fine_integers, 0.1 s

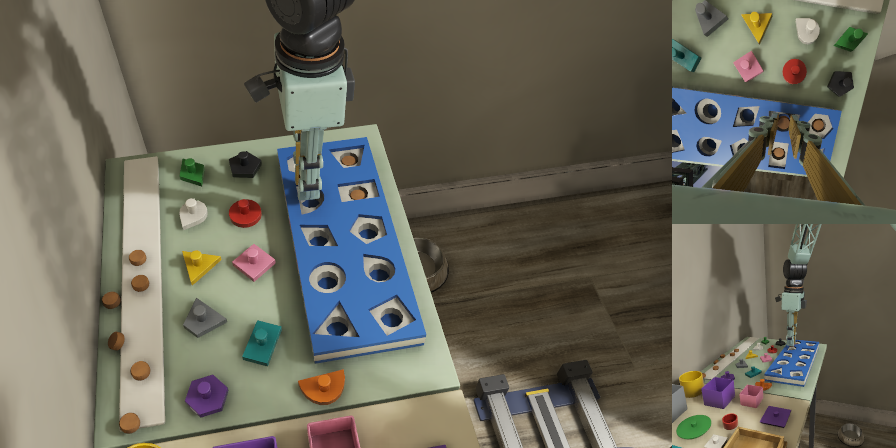R 554 -572 858, 5 0 -100, -1 -100 0, 22. Camera 639 133 1644, -11 -61 -79, -98 19 0
55426,-57178,85779,31398,-89,773,2246

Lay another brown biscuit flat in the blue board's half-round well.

55277,-57223,85267,31423,-80,528,2203
